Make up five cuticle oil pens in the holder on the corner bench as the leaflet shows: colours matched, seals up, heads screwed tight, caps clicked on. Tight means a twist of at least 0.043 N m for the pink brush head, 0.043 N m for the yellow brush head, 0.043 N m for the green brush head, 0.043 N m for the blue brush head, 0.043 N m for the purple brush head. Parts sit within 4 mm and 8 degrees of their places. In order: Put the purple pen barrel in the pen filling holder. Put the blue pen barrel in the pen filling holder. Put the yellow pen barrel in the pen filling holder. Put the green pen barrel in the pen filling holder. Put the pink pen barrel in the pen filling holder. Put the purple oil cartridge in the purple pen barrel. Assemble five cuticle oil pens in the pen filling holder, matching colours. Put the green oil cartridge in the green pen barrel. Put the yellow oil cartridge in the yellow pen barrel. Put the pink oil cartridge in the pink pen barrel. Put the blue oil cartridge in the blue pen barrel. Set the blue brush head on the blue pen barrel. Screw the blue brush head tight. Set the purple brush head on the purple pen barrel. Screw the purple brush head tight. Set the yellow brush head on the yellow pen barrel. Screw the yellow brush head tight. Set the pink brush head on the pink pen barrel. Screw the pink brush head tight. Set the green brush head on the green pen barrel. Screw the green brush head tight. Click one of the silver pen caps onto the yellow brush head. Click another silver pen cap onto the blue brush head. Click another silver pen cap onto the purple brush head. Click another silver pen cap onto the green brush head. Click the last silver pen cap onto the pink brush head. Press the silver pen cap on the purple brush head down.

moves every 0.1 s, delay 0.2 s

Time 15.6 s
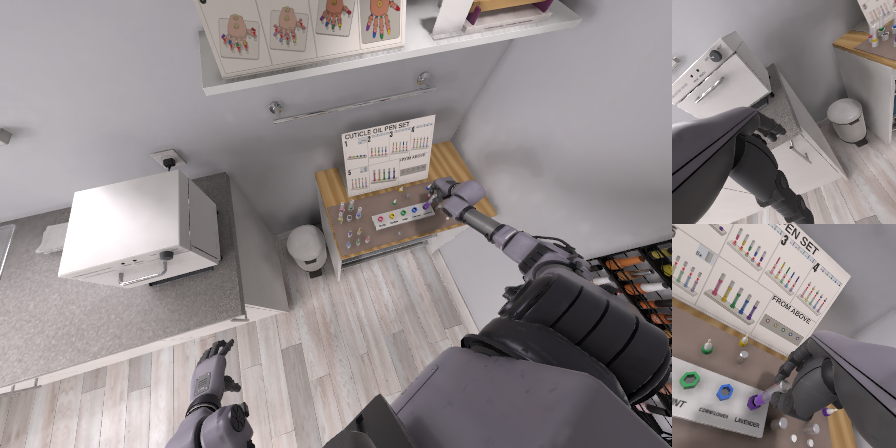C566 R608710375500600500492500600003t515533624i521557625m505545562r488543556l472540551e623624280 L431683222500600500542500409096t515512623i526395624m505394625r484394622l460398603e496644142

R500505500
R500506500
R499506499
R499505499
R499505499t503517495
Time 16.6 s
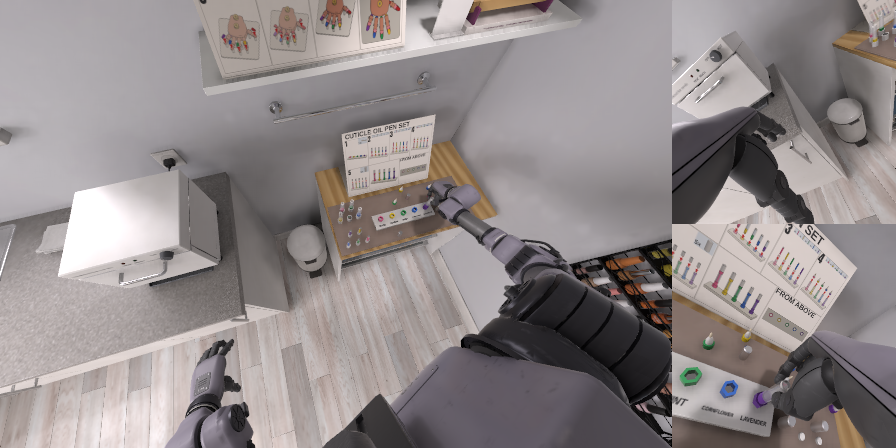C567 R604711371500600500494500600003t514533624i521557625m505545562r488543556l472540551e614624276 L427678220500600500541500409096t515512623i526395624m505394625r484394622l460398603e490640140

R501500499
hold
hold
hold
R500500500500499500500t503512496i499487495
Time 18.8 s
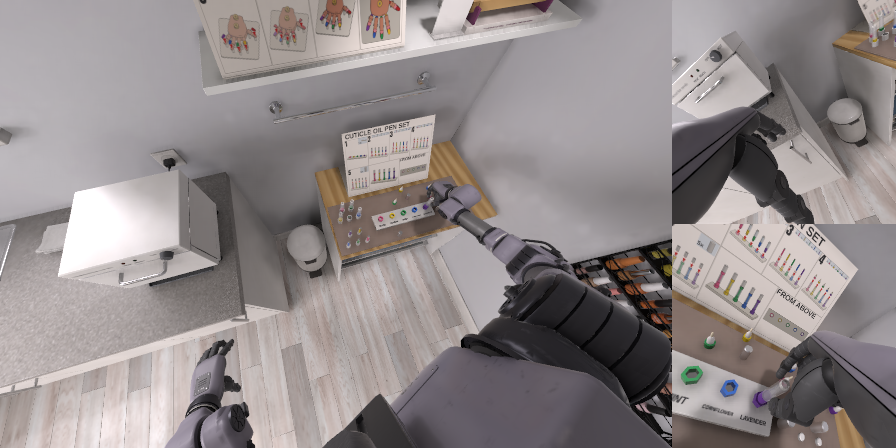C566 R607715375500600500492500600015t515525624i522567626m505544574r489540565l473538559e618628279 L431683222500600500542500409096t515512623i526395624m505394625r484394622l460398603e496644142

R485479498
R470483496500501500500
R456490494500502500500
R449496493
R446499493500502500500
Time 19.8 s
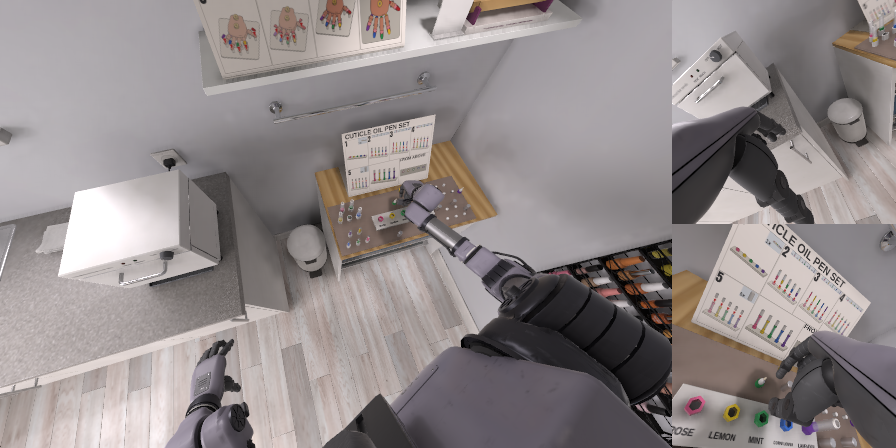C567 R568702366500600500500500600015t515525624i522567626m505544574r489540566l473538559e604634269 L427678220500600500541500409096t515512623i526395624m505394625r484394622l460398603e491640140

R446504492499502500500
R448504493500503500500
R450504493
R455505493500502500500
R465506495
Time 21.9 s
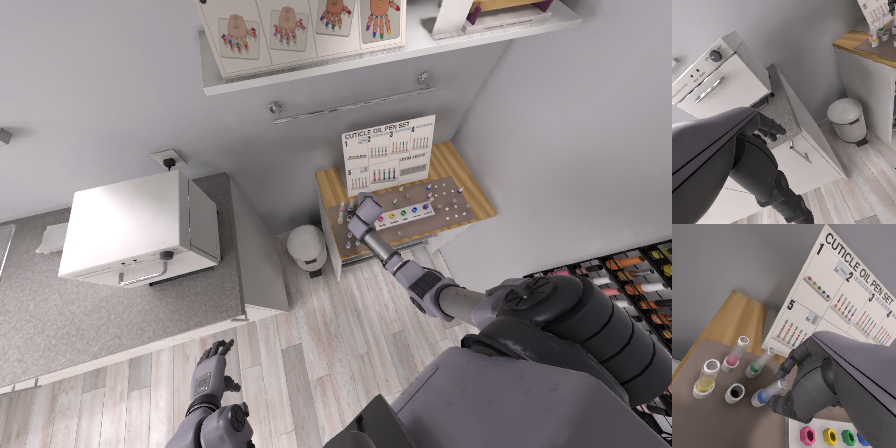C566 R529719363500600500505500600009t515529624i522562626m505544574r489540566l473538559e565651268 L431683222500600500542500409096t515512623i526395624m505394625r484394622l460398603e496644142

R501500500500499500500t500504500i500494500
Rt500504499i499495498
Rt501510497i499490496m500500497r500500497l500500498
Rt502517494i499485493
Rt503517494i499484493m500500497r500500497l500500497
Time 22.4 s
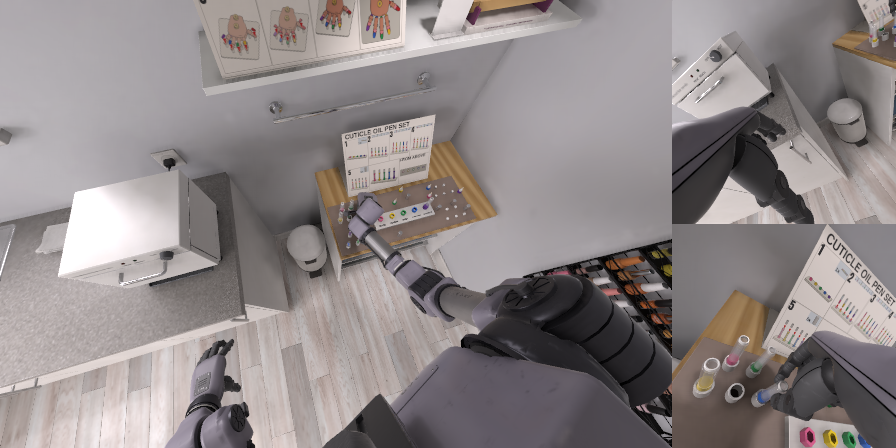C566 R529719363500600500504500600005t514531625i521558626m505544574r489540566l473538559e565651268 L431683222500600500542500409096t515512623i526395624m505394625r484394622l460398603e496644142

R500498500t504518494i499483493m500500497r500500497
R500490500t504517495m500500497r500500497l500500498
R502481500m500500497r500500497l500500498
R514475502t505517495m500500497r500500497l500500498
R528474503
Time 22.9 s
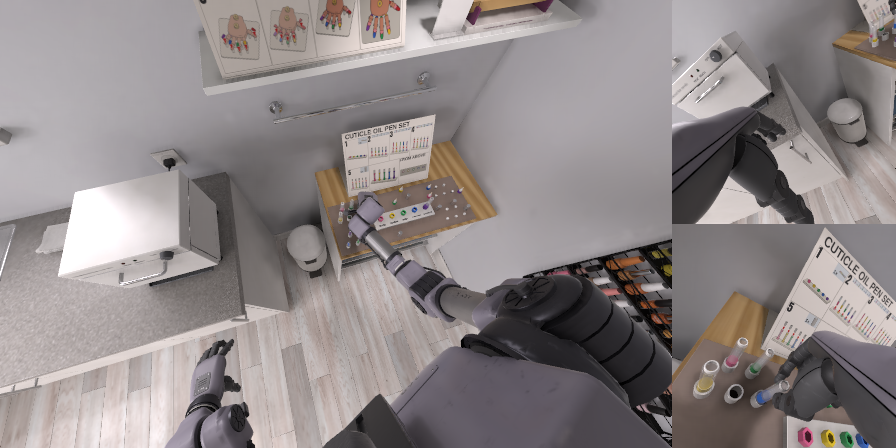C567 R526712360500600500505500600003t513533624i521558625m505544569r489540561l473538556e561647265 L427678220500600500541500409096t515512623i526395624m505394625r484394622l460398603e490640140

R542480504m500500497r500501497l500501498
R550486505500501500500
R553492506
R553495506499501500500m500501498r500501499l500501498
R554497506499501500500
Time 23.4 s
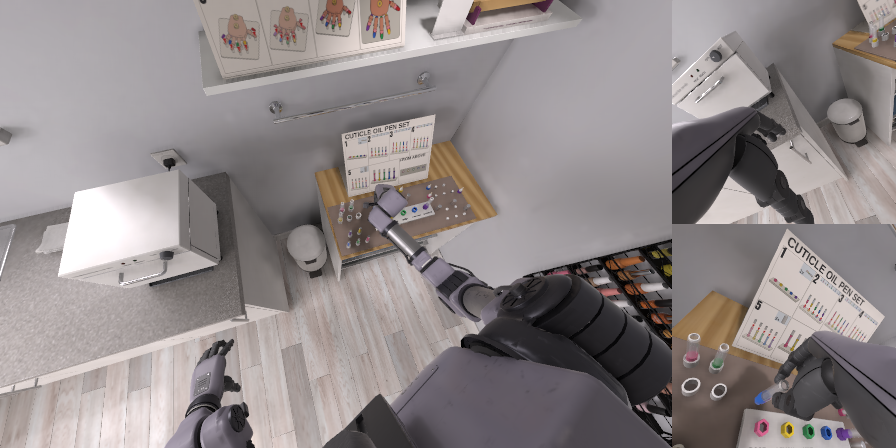C566 R548706365500600500505500600003t514533624i521558626m505544565r488541557l473539553e583649268 L431683222500600500542500409096t515512623i526395624m505394625r484394622l460398603e496644142

R554499506500501500500
R554501506500502500500
R552502506
R550505506
R544508505
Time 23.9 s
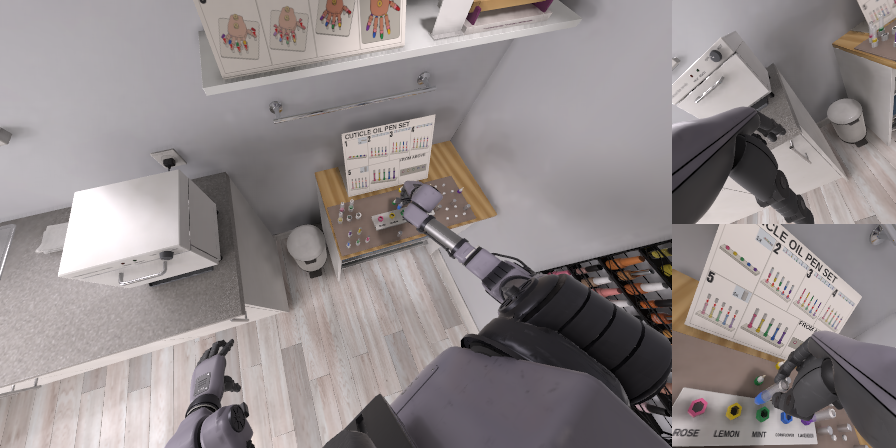C566 R576705368500600500507501600003t514533624i521558626m505545563r488542556l472540551e608638272 L431683222500600500542500409096t515512623i526395624m505394625r484394622l460398603e496644142

R534510503500501499500
R521510502
R509507501
hold
R500500500501500500500t506517494r500501500l500501500
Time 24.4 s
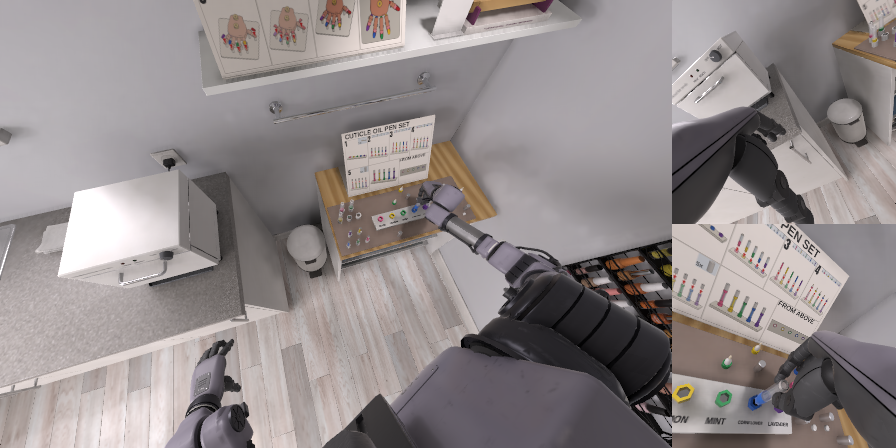C566 R594709371500600499508501600003t514533624i521558626m505545563r488542556l472540551e618630275 L431683222500600500542500409096t515512623i526395624m505394625r484394622l460398603e496644142

hold
hold
R500501500500501500500
R500501500500505500500
R499501500500509500500
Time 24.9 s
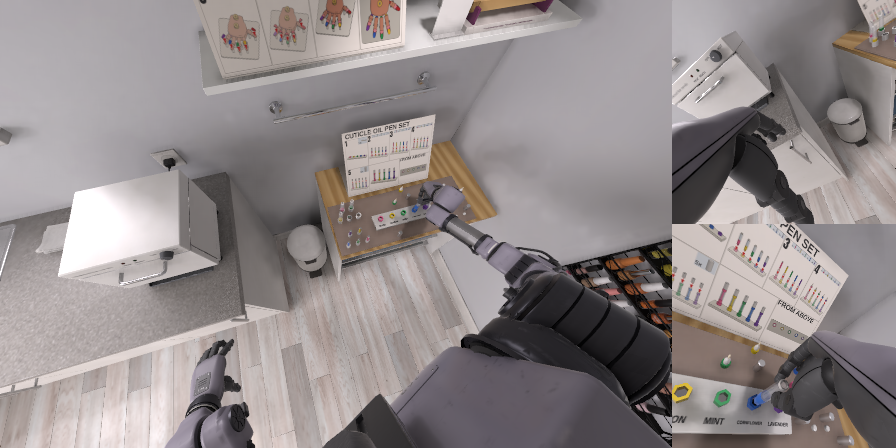C566 R594710371500600500508500600003t515533624i521558626m505545563r488543556l472540551e618630275 L431683222500600500542500409096t515512623i526395624m505394625r484394622l460398603e496644142

R499502499500510500500
R499502499500510500500
R500503500500507500500
R500505500
R500506500
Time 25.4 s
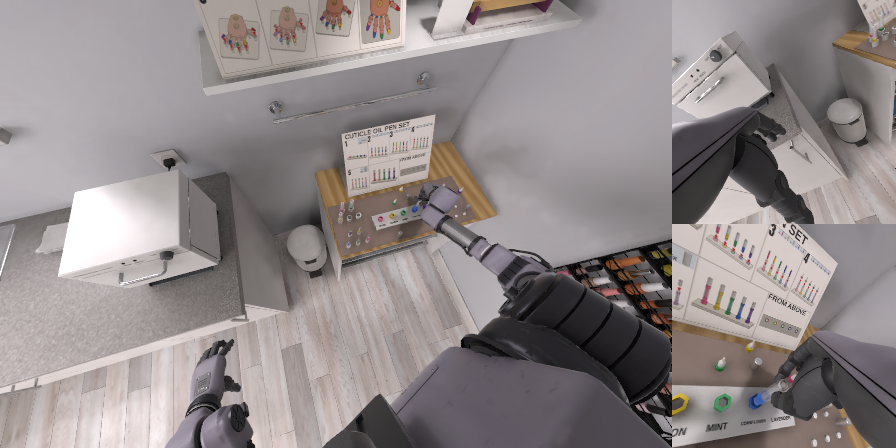C566 R594711370500600500523500597003t515533624i521558626m505545563r488543556l472540551e615633274 L431683222500600500542500409096t515512623i526395624m505394625r484394622l460398603e496644142

R500506500
R500505500
R500506500
R500506500
R500506500
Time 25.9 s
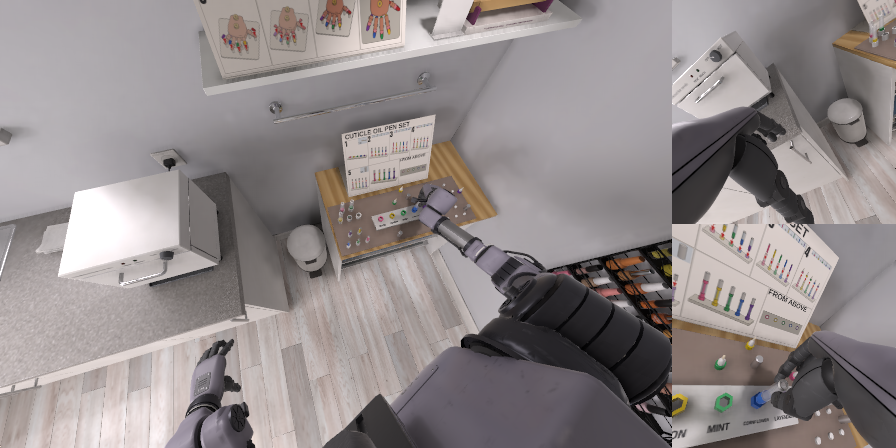C566 R594714370500600500524500597003t515533624i521558626m505545563r488543556l472540551e612635274 L431683222500600500542500409096t515512623i526395624m505394625r484394622l460398603e496644142

R500505500
R500505500
R500500500
hold
hold
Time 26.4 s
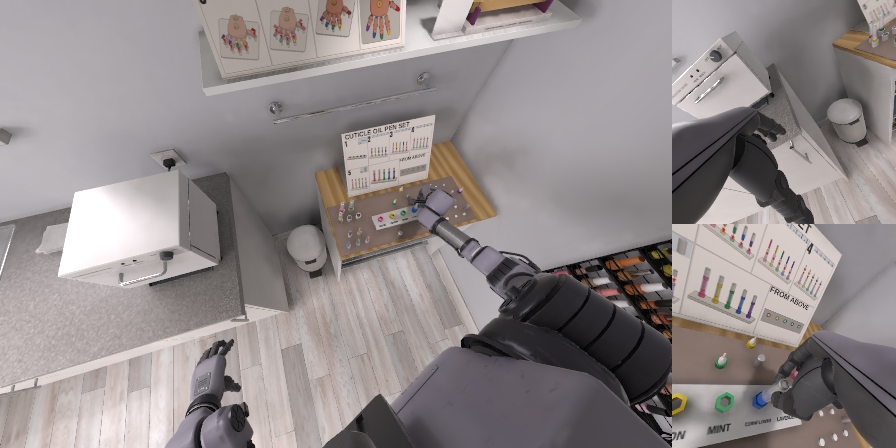C566 R594716371500600500524500597003t515533624i521558626m505545563r488543556l472540551e610636274 L431683222500600500542500409096t515512623i526395624m505394625r484394622l460398603e496644142

hold
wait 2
R500500500500499500500t502512496i499487495
R500500500500498500500t501503499i500496499
Rt500499500i500501500
hold
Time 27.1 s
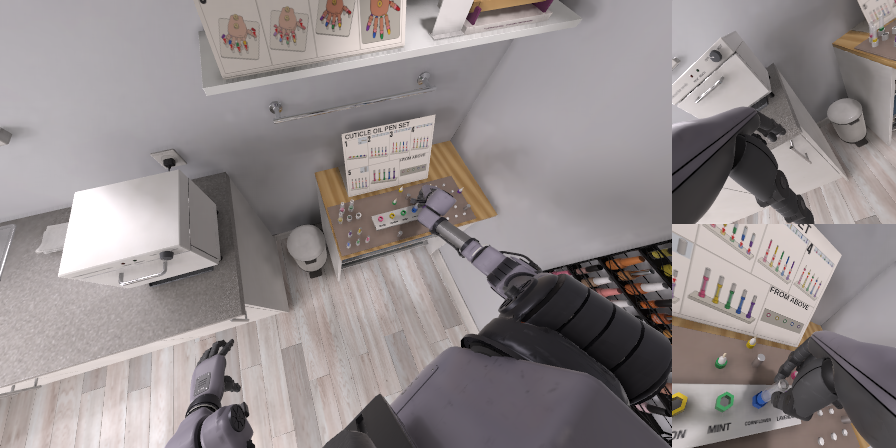C566 R594715371500600500524500597003t515533624i521558626m505545563r488543556l472540551e611636274 L431683222500600500542500409096t515512623i526395624m505394625r484394622l460398603e496644142

Ri500501500
Rt500499500i500501500
Rt500497500i500503500
Rt501492500i501508499m500499504r500499503l500499503
R500495500t501494500i501507499m500500506r500498506l501498505
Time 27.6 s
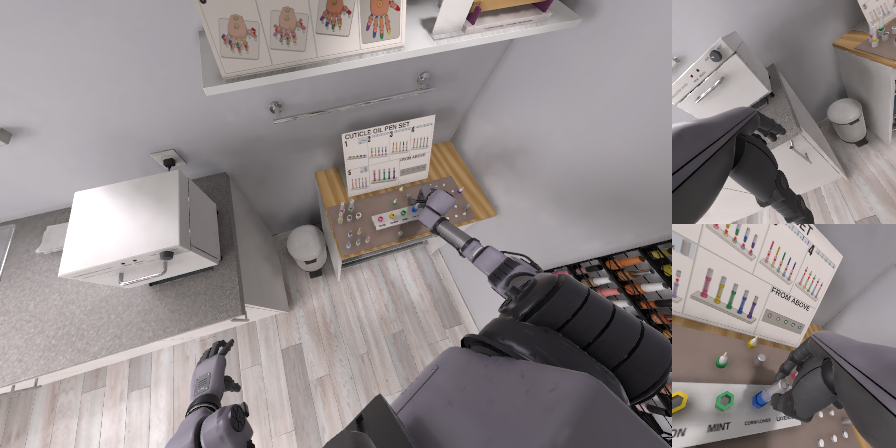C566 R594715371500600500523500597007t515531624i522561626m505545563r488543556l472540551e611636274 L431683222500600500542500409096t515512623i526395624m505394625r484394622l460398603e496644142

R500486500500501500500t500497500i500504500m500500506r500497507l501498506
R493480499m500500506r500498506l500498505
R480480497m500499505r500499504
R465485494499498500500t500501500m500499504l500500502
R454492493499495500500l500500501
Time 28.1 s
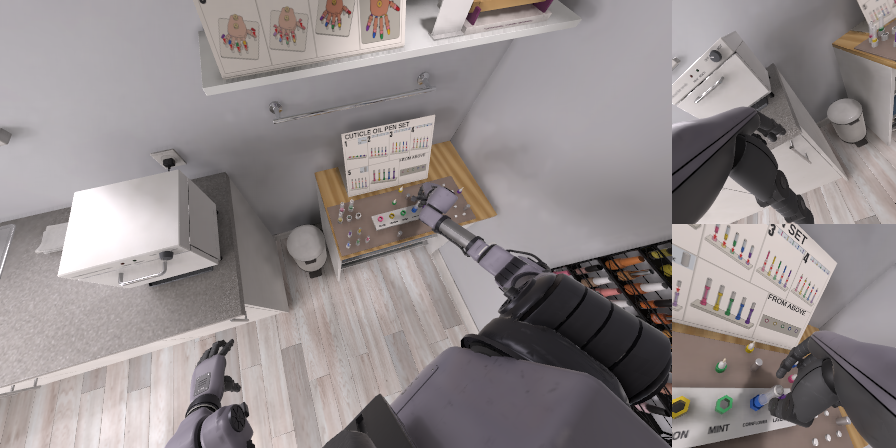C566 R592710370500600500524500597016t515525624i522568626m505544571r489540564l473538558e614634274 L432683222500600500542500409096t515512623i526395624m505394625r484394622l460398603e496644142

R449498493500494500500m500500501r500500501
R448500492500494500500
R448500492500493500500
R449500493500492500500
R449501493500492500500
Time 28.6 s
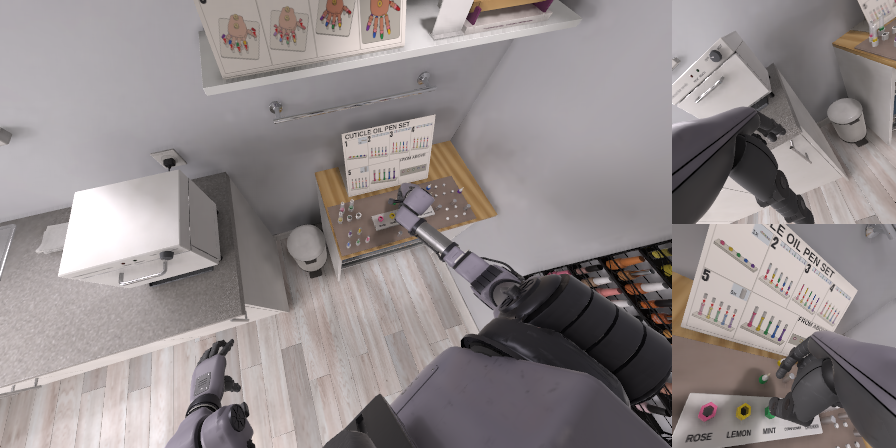C567 R564702363500600500516500599015t515526624i522567626m505543574r489540566l473538559e598637267 L426678220500600500541500409096t515512623i526395624m505394625r484394622l460398603e491640140

R448502492500492501500
R448503492500493501500
R448503492500493500500
R448503492500493500500
R450504492500493500500
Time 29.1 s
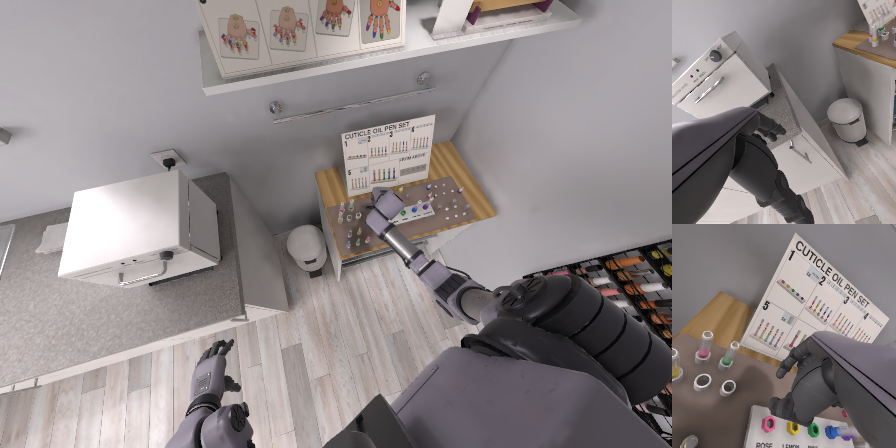C566 R540707362500600500501500600015t515526624i522567626m505543574r489540566l473537559e581650266 L432683222500600500542500409096t515512623i526395624m505394625r484394622l460398603e496644142

R450504493500494500500
R453504493500495500500
R461505494500496501500
R473506496
R484504498500499500500
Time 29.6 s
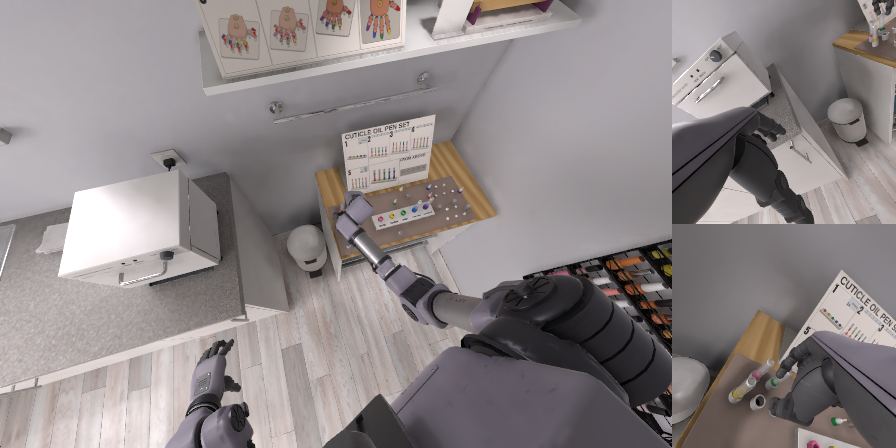C567 R511705355500600500491500600015t515526624i522567626m505543574r489540566l473537559e555647260 L426678220500600500541500409096t515512623i526395624m505394625r484394622l460398603e491640140

hold
hold
hold
R500500500
R500503500
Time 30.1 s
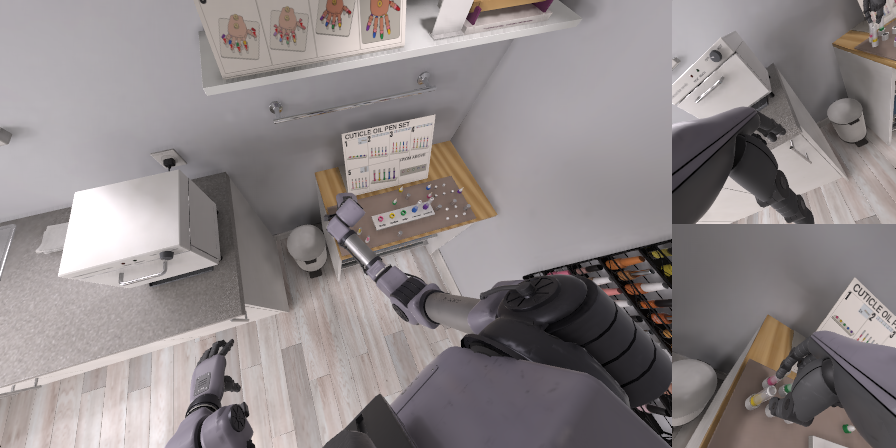C566 R508711357500600500488500599015t515526624i522567626m505543574r489540566l473537559e553651263 L431683222500600500542500409096t515512623i526395624m505394625r484394622l460398603e496644142

R500508500
R500512500
R500514500
R500514500t500503500i500496500
R501512500t500504500i500494500
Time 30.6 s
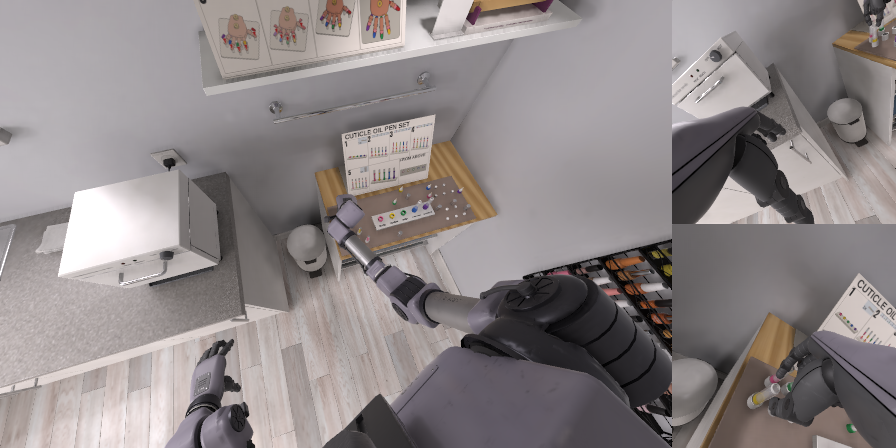C566 R508714357500600500488500599015t515526624i522567626m505543574r489540566l473537559e553651264 L431683222500600500542500409096t515512623i526395624m505394625r484394622l460398603e496644142

R500508500t500504500
R500503500500499500500t500504500i500494500
Rt500503500i500494500
R500500500500499500500t500503500i500494499
R500500499500499500500
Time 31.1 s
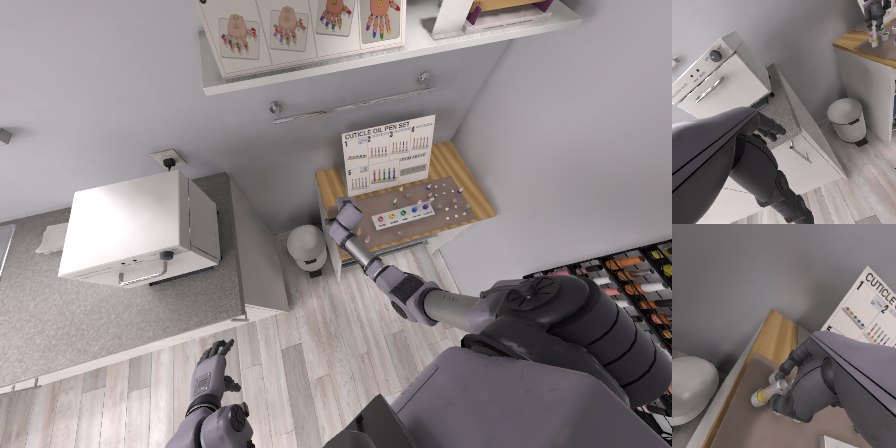C566 R508719357500600500488500599006t515531624i522561626m505543574r489540566l473537559e552651265 L431683222500600500542500409096t515512623i526395624m505394625r484394622l460398603e496644142

Rt501510497i499491496m500500498r500501498l500500498
Rt502516495i499486494m500500497r500500497
Rt502517494i499485493m500500497r500500497l500500497
Rt503514496i499486495m500500497r500500497
R500494500t503507498i500493498m500500497r500500497l500500498
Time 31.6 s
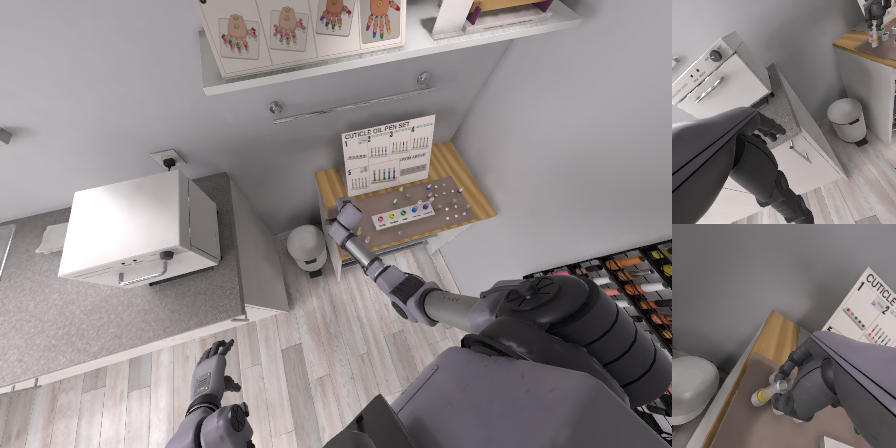C566 R508719357500600500487500599003t514532624i521558625m505543572r489540564l473538558e552651265 L431683222500600500542500409096t515512623i526395624m505394625r484394622l460398603e496644142

R500484500m500500497r500500497l500500498
R509475501m500500497r500500497l500500498
R525473502m500500497r500501497l500501498
R542476504i499491497m500500497l500501498
R552484505500501500500t502510497i499489496m500500497r500501498l500501498
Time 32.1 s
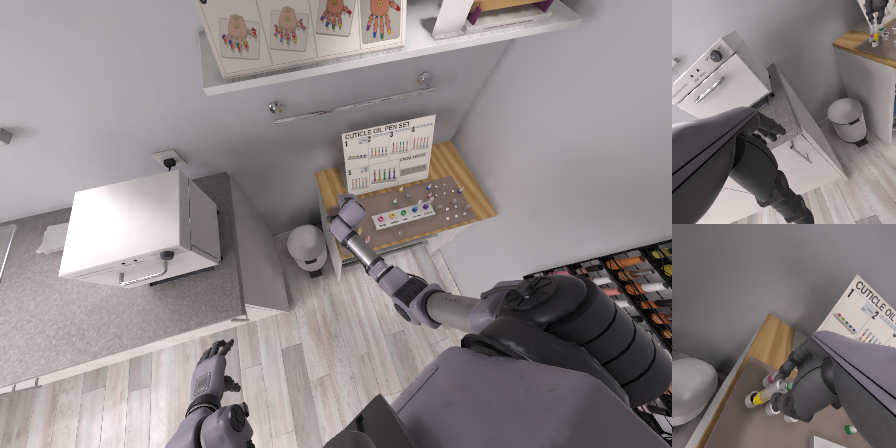C567 R507707354500600500488500599004t515532624i521558626m505543567r489540559l473538554e550647260 L426678220500600500541500409096t515512623i526395624m505394625r484394622l460398603e490640140

R556490506t502511497i499488495m500501498r500501498
R556495505500502500500t502510497i499490496m500501498l500501499
R558497505t502507498i500493497m500501499r500501499l500501499
R558500505i499493498l500501499
R556503506500501500500r500501500
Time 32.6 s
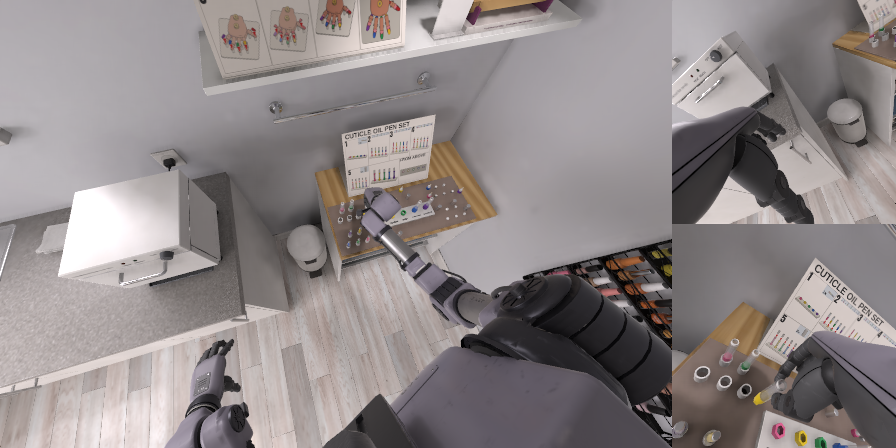C567 R535700357500600500490500599004t515532624i521558625m505544563r488542556l472539552e574646261 L427678220500600500541500409096t515512623i526395624m505394625r484394622l460398603e490640140

R553506505
R543509504499501500500
R531512503500501500500
R516510502
hold
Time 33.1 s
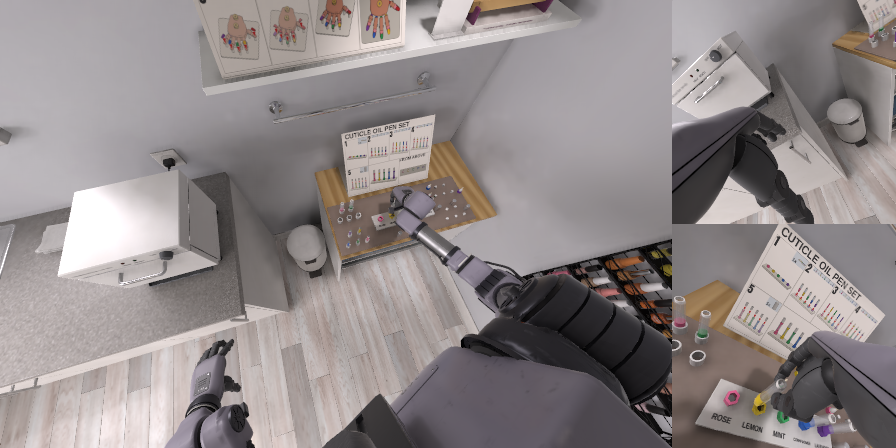C566 R565708362500600499490501600005t515532624i521558626m505545563r488543556l472540551e604642268 L432683222500600500542500409096t515512623i526395624m505394625r484394622l460398603e496644142

hold
hold
R500501499501501499500
R500501499503502499500
R500502498504502499500
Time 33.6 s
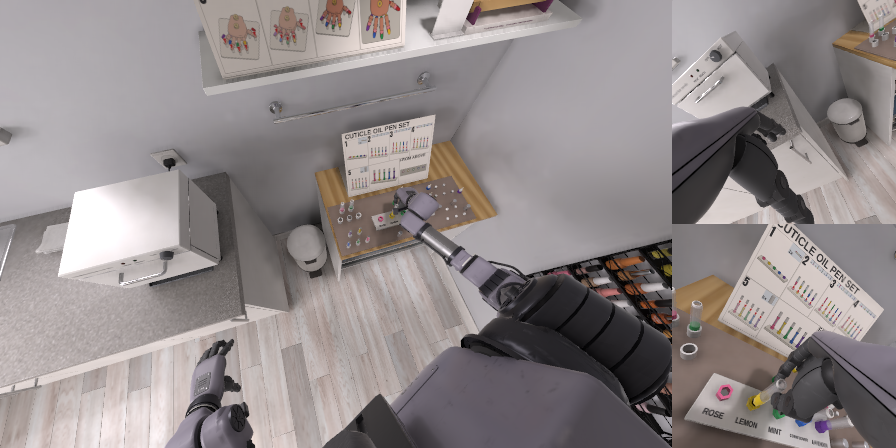C566 R568709363500600500491500600005t515532624i521558626m505545563r488543556l472540551e607641268 L431683222500600500542500409096t515512623i526395624m505394625r484394622l460398603e496644142

R500502498505502499500
R500503498504502499500
R500504499
R500505500
R500505501501500500500
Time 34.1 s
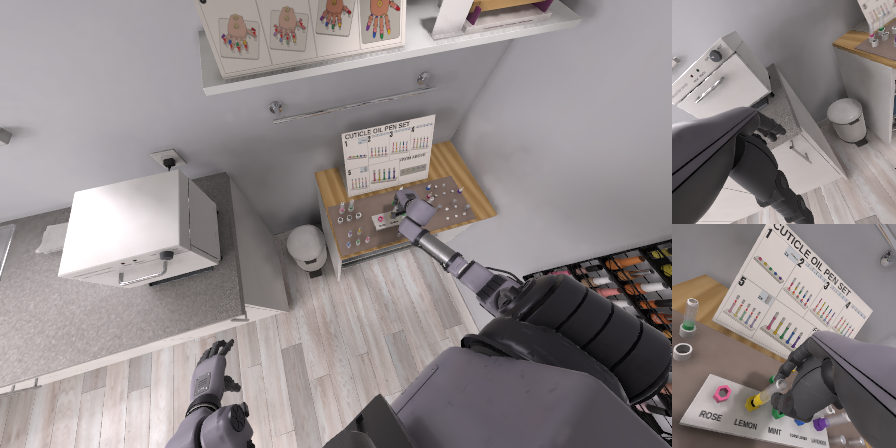C566 R568711362502600507494493600005t515532624i521558626m505545563r488543556l472540551e605642265 L431683222500600500542500409096t515512623i526395624m505394625r484394622l460398603e496644142

R500506500
R500506500
R500506500
R500506500
R500506500
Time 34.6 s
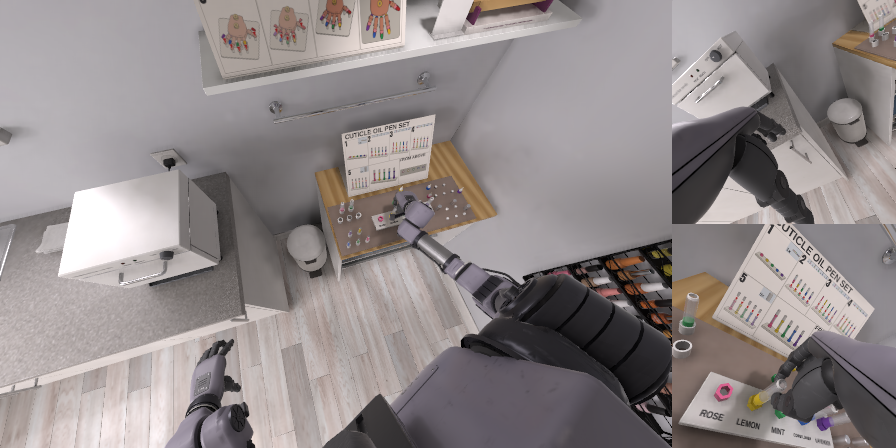C566 R568714362502600508494492600005t515532624i521558626m505545563r488543556l472540551e603643264 L431683222500600500542500409096t515512623i526395624m505394625r484394622l460398603e496644142

R500505500
R500504500
R500500500t501508498i499490496
R500499499t501509498i499489496
Rt502509498
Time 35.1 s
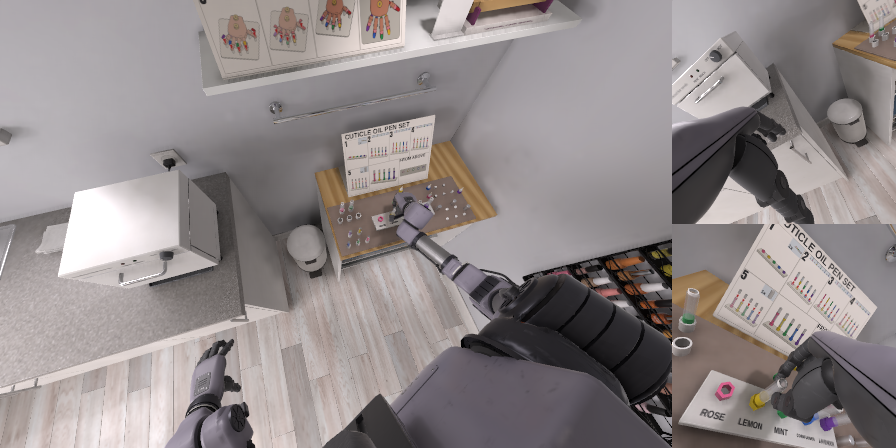C566 R568716363502600508494492600004t515532624i521558626m505545563r488543556l472540551e601644264 L431683222500600500542500409096t515512623i526395624m505394625r484394622l460398603e496644142

hold
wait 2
R500500500500499500500t502508498i499492497
R500500500500498500500t501503499i500497499
Rt500499500i500501500
hold
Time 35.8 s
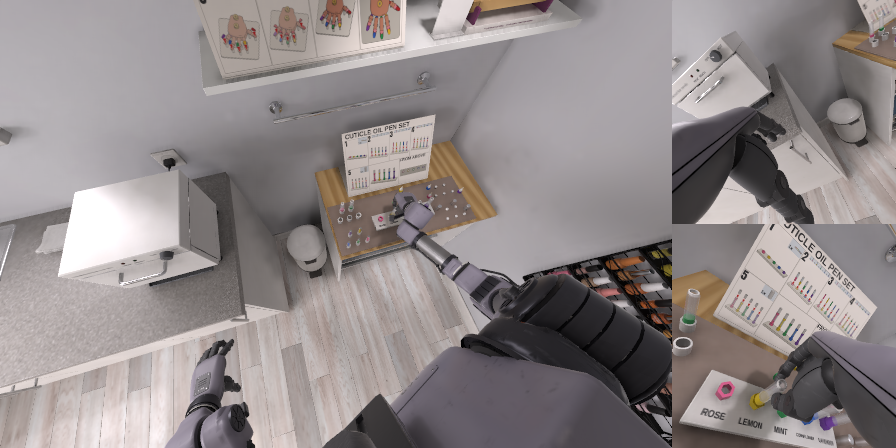C566 R568715362502600508494492600004t515532624i521558625m505545563r488543556l472540551e602644264 L431683222500600500542500409096t515512623i526395624m505394625r484394622l460398603e496644142

Rt500499500
Rt500499500i500501500
Rt500497500i500503500
Rt501494500i501508500m500499503r500499502l500499502
R501495500498500500500m500500506r500498506l500499504
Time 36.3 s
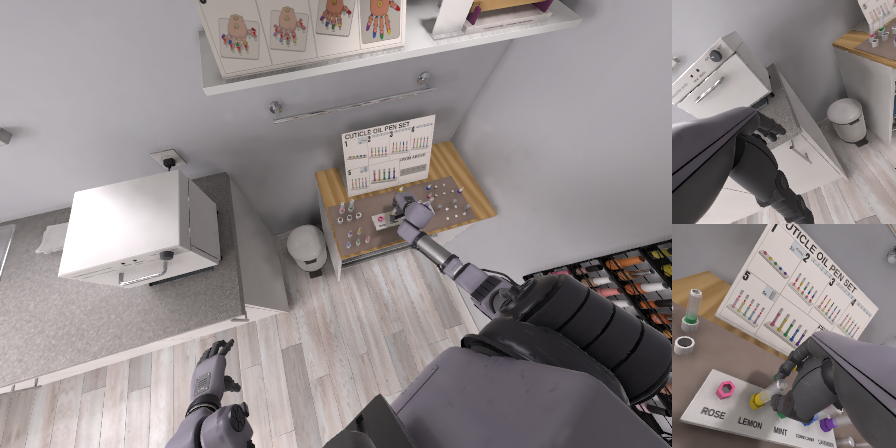C566 R568715362502600508493492599007t514530624i522560626m505545563r488543556l472540551e602644264 L431683222500600500542500409096t515512623i526395624m505394625r484394622l460398603e496644142

R501485501494501501500t500498500m500500506r500497507l501498505
R493478504492501502500i500501500m500500506r500498506l500499505
R476480507m500499505r500499504l500499504
R459486509m500499504l500500503
R449494510500498500500r500500502
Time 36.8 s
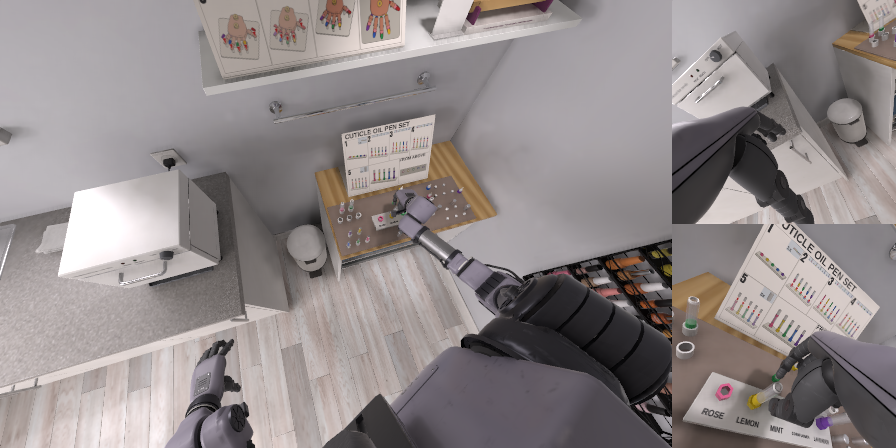C566 R567710363500600501494499600016t515525624i522567626m505544570r489540563l473538556e605642267 L432683222500600500542500409096t515512623i526395624m505394625r484394622l460398603e496644142

R446499512500497500500
R446503513
R446504512500498500500
R448506511500498500500
R456507510500498500500
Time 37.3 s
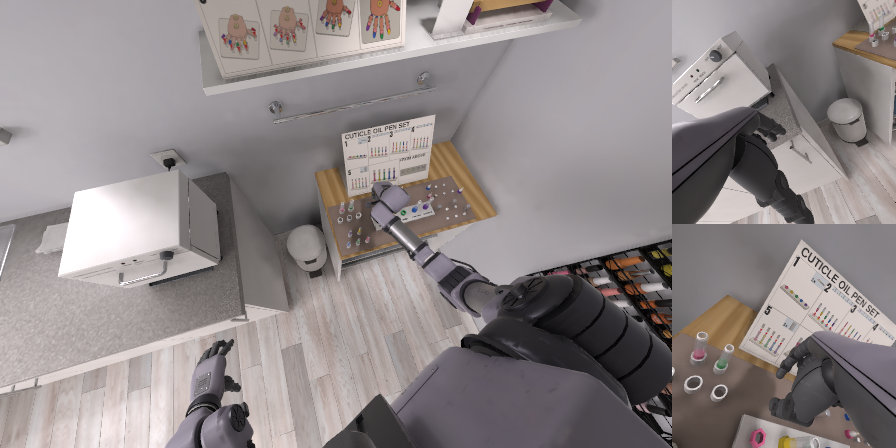C566 R542707368500600500491500600015t515525624i522567626m505543574r489540566l473538559e581649272 L431683222500600500542500409096t515512623i526395624m505394625r484394622l460398603e496644142

R468508507
R481506504
hold
R499501501
hold
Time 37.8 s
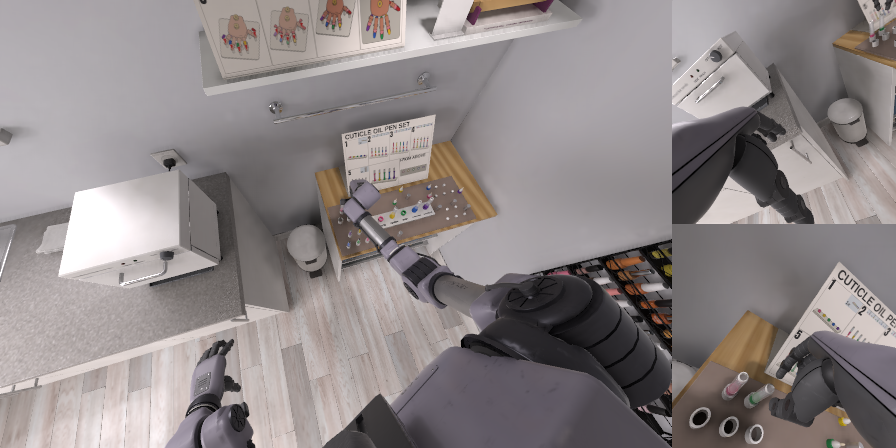C567 R518706369500600499490501599015t515525624i522567626m505543574r489540566l473538559e556644273 L426678220500600500541500409096t515512623i526395624m505394625r484394622l460398603e491640140

R500500500
R500502500
R500507500
R500512500
R500515500
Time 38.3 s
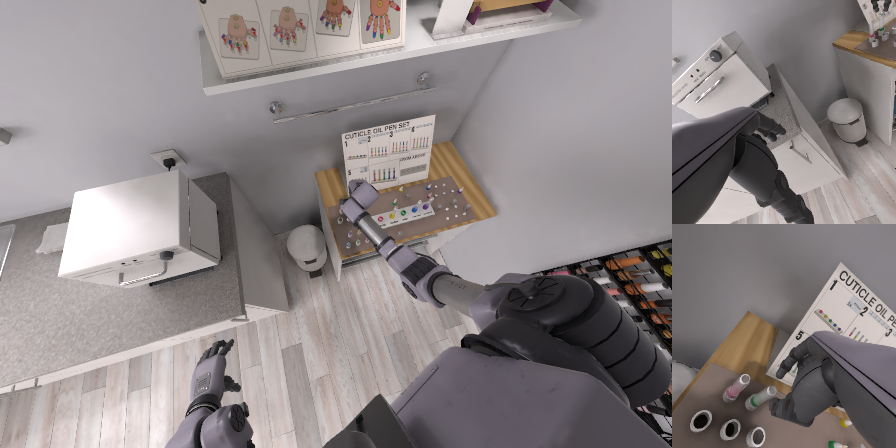C566 R521711373500600500489500599015t515525624i522567626m505543574r489540566l473538559e560648277 L431683222500600500542500409096t515512623i526395624m505394625r484394622l460398603e496644142

R500515500t500502500i499497500
R500512500t500504500i499495500
R500507500i499495500
R500503500500499500500t500504500i499494500
Rt500503500i499494500
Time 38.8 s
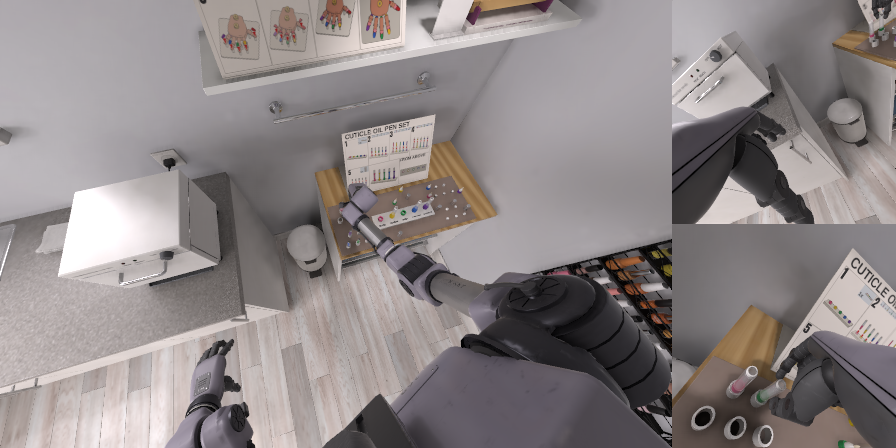C566 R521718373500600500489500599012t515527624i522564626m505543574r489540566l473538559e558648278 L431683222500600500542500409096t515512623i526395624m505394625r484394622l460398603e496644142

R500499500500499500500t500503501i499494500
R500500500500499500500t501501500i500497499
Rt501508498i499492497m500500499r500501499l500500499
Rt502515495i499486494m500500497r500500497l500500497
Rt502517494i499484493
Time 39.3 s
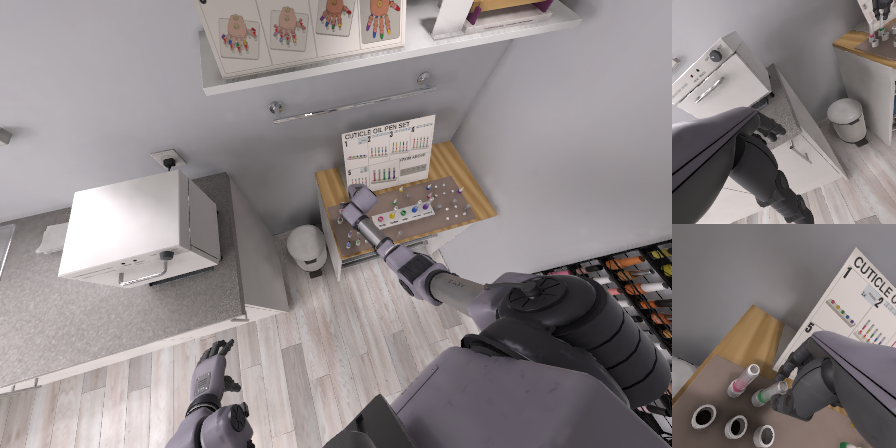C566 R521719372500600500487500599006t515530625i521558626m505543574r489540566l473538559e558648278 L431683222500600500542500409096t515512623i526395624m505394625r484394622l460398603e496644142

Rt502517495i498482493m500500497r500500497
R500495500t503514496i499485494m500500497r500500497l500500498
R500486500t503508498i499491497m500500497r500500497l500500498
R506479501t504507498i500493497m500500497r500500497l500500498
R517475502m500500497r500501497l500501498
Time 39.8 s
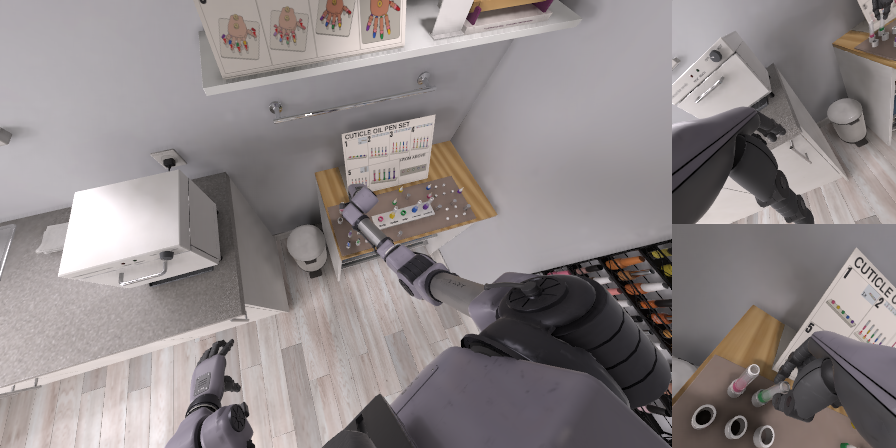C566 R521718373500600500487500599003t513532624i521557625m505543570r489540562l473538556e558648278 L431683222500600500542500409096t515512623i526395624m505394625r484394622l460398603e496644142

R531476504m500500497l500501498
R542482507t502509498i499491497r500501498l500501498
R548489507500501500500t501508498i499492498m500501498r500501498l500501498
R550493505
R552496501500501500500t502508498m500501499r500501499
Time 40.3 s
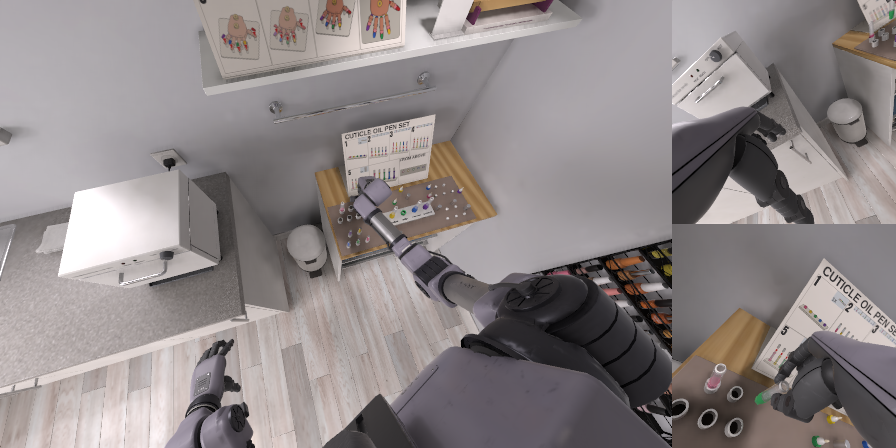C566 R532707374500600500487500599004t515531624i521557625m505543565r488541558l473539553e571648277 L431683222500600500542500409096t515512623i526395624m505394625r484394622l460398603e496644142

R551498497500502500500
R551500491
R548502486500501500500
R547504484
R543507484500501500500
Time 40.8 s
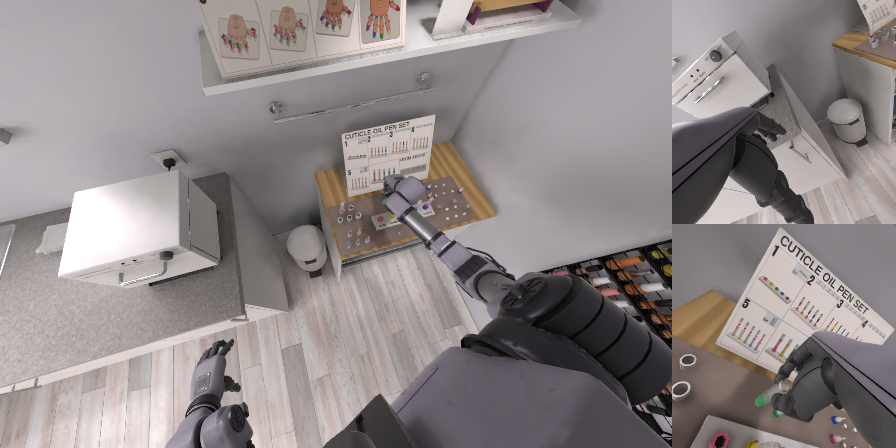C566 R559705374500600500489500599005t514531624i521557626m505545564r488542556l472539551e596643277 L431683222500600500542500409096t515512623i526395624m505394625r484394622l460398603e496644142

R535509487
R524511491
R513509496
R505505499
hold
